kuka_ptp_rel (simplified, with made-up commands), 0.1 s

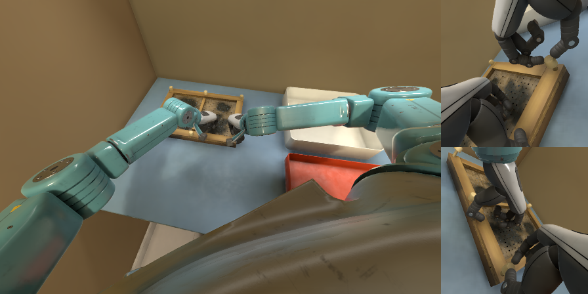R joints 53 59 -78 126 21 -74 81, 429 -239 56, 1 0 -100, 99 -11 1, 4, tips 18 33 108, 19 58 110, 6 45 63. L joints 68 -11 -85 48 63 -43 -1, 508 -166 27, 0 0 -100, -48 88 0, 21, tips 17 -22 106, 17 -73 108, 6 -44 74. Torso joints 338. Base. Head -26 57. Camera 119 -30 561, 49 -24 -84, -44 -90 0

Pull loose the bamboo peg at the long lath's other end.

R: PTP_REL {A1 -0.02, A2 0.12, A3 0.01, A4 0.20, A5 -0.02, A6 -0.07, A7 0.05}
R: GRIP(0.0)
L: PTP_REL {A1 0.01, A2 0.07, A3 -0.03, A4 0.16, A5 -0.08, A6 -0.03, A7 0.14}
L: GRIP(22.8)
